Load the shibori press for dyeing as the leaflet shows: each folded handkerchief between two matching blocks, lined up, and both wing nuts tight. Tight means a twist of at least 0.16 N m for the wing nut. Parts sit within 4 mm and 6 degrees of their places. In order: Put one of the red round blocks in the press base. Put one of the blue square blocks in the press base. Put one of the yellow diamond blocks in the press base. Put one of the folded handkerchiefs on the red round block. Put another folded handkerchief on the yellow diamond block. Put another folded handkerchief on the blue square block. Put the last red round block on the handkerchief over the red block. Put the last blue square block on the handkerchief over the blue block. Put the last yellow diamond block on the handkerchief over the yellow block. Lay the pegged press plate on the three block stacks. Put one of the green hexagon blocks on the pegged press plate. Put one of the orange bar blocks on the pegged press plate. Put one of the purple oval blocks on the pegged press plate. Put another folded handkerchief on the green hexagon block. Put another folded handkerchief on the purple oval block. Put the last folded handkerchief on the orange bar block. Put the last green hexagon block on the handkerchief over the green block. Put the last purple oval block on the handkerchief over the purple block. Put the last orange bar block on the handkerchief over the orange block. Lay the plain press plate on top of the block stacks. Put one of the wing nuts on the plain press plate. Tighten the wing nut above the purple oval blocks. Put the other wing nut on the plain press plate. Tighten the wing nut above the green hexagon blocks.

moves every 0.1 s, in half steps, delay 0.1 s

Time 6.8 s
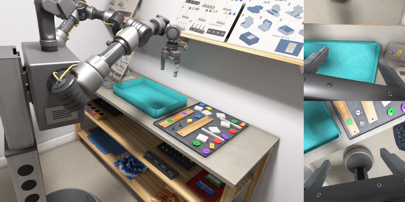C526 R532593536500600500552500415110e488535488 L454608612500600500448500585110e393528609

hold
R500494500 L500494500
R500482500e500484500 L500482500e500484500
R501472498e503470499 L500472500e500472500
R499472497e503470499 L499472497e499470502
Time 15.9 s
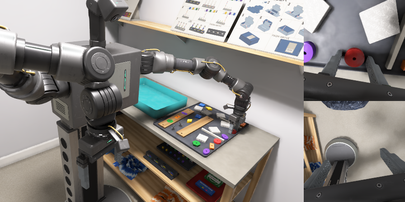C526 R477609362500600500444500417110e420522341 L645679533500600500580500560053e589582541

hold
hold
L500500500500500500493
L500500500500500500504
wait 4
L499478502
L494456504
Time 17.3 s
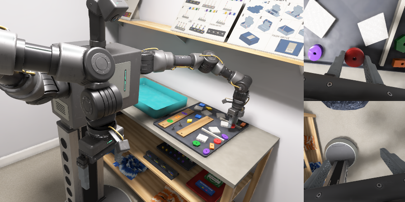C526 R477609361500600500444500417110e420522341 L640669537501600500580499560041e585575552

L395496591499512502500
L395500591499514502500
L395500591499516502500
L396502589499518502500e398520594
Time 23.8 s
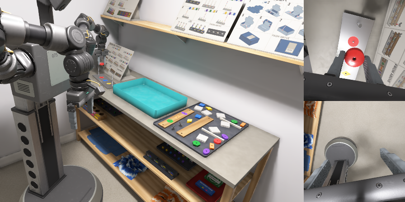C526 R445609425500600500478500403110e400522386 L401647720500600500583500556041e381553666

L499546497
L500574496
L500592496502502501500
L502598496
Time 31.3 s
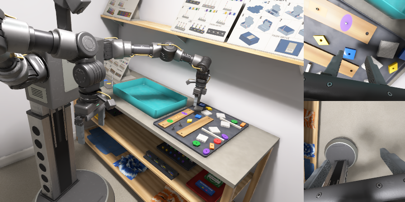C526 R459609405500600500466500406110e409522372 L594658575499600500553500585049e533572580

hold
hold
R497498503
hold
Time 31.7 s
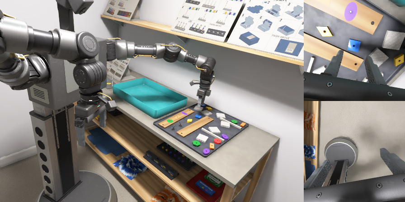C526 R460608403500600500465500406110e410522370 L596657572500600500554500584049e537572577

hold
hold
hold
hold
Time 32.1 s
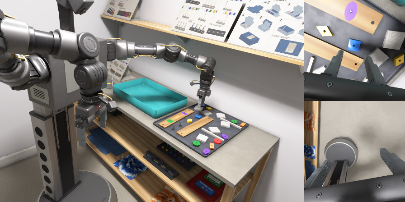C526 R460609403500600500465500406110e410522370 L597657572500600500554500584049e537572577

R500500500
hold
L501508498
L501522498
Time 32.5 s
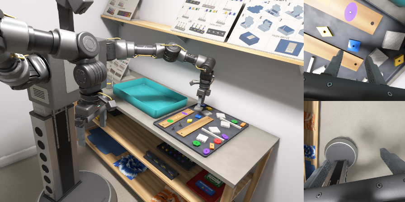C526 R460609403500600500465500406110e410522370 L597657572500600500554500584049e537572577

L501544498
L503568497
L503576497
L502570496
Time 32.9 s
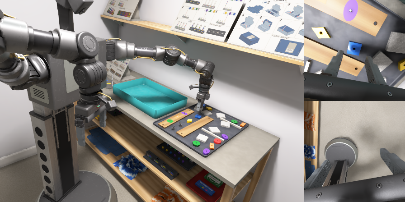C526 R460609403500600500465500406110e410522370 L597666572500600500554500584049e538578574

L500552500
L500534500
L500520500
hold
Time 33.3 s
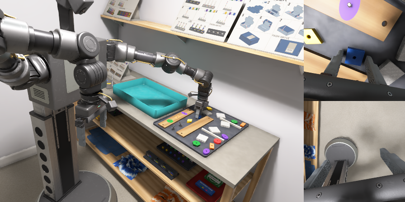C526 R460609403500600500465500406110e410522370 L597678571499600500554500584049e537588569

hold
L500500500500500500481
hold
hold
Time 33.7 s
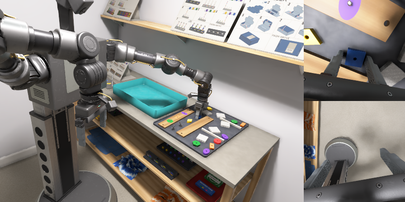C526 R460609403500600500465500406110e410522370 L597679571499600500554500584049e537589568

hold
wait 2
L500500500500500500493
L500500500500500500504
hold
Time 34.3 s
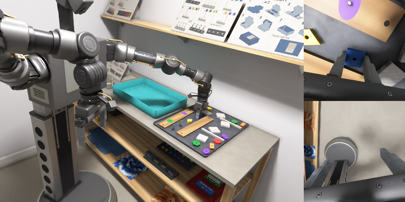C526 R460609403500600500465500406110e410522370 L597679571499600500554500584036e537589568

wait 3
L500478500
L499454502
L491422501
L477404497
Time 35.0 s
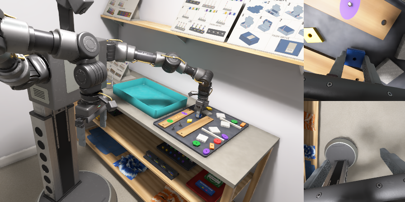C526 R460609403500600500465500406110e410522370 L597675571500600500554500584036e538585570

L454414496e481420598
L428440496
L405470493e460460607
L398490490e459478593
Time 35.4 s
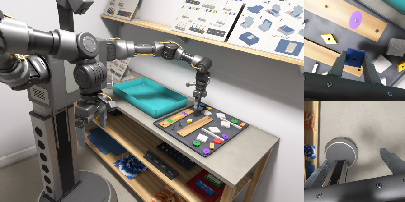C526 R460609403500600500465500406110e410522370 L588658570500600501554499584036e534570590

L414500492e467494569
L441502495e479498541
L469502496499500502500
hold
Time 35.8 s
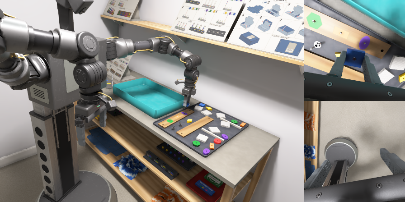C526 R460609403500600500465500406110e410522370 L571657569500600500554500584036e527567605

hold
hold
hold
R498494499 L500496500
R498482499e500482500 L500482500e500482500
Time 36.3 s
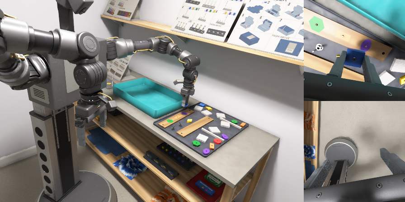C526 R460609403500600500465500406110e410522370 L570657569500600500554500584036e526567606

R500466500e502464501 L500464500e500464500
R500454500e502456501 L498454499e500454500
R497454501e500456500 L497454501e500456500
R500460500e501458498 L500458500e500458500
